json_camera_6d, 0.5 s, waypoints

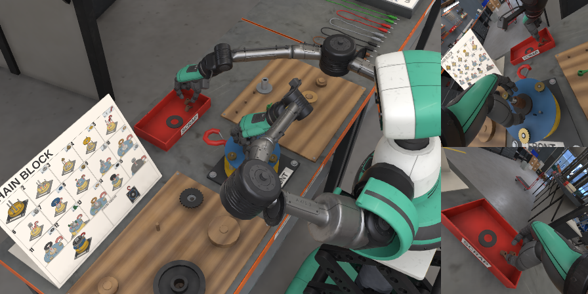R -109 -161 1551, -8 62 78, -94 -31 15, 14, tips 15 25 125, 15 64 126, 7 45 64, -10 42 58, -22 41 52. L 90 -14 1351, 0 63 78, 96 21 -16, 51, tips 15 -13 124, 24 -80 126, 6 -79 126, -10 -41 66, -22 -39 59. Base. Camera 2048, 0 -63 -77
{"right": {"position": [-0.109, -0.161, 1.551], "rotation": [-0.336, 0.725, -0.601, -0.939, -0.309, 0.153], "gripper": 0.014, "thumb": [0.015, 0.025, 0.125], "index": [0.015, 0.064, 0.126], "middle": [0.007, 0.045, 0.064], "ring": [-0.010, 0.042, 0.058], "little": [-0.022, 0.041, 0.052]}, "left": {"position": [0.090, -0.014, 1.351], "rotation": [0.263, -0.748, 0.609, 0.965, 0.205, -0.164], "gripper": 0.051, "thumb": [0.015, -0.013, 0.124], "index": [0.024, -0.080, 0.126], "middle": [0.006, -0.079, 0.126], "ring": [-0.010, -0.041, 0.066], "little": [-0.022, -0.039, 0.059]}, "base": [0.000, 0.000, 0.000]}

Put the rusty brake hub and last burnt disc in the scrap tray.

{"right": {"position": [-0.013, -0.210, 1.538], "rotation": [-0.328, 0.727, -0.603, -0.943, -0.287, 0.167], "gripper": 0.034, "thumb": [0.015, 0.013, 0.125], "index": [0.015, 0.080, 0.126], "middle": [0.007, 0.044, 0.074], "ring": [-0.010, 0.041, 0.065], "little": [-0.021, 0.040, 0.058]}, "left": {"position": [0.091, -0.014, 1.350], "rotation": [0.263, -0.748, 0.609, 0.965, 0.205, -0.164], "gripper": 0.034, "thumb": [0.015, -0.021, 0.124], "index": [0.024, -0.069, 0.126], "middle": [0.006, -0.069, 0.125], "ring": [-0.010, -0.041, 0.066], "little": [-0.021, -0.039, 0.058]}, "base": [0.000, 0.000, 0.000]}
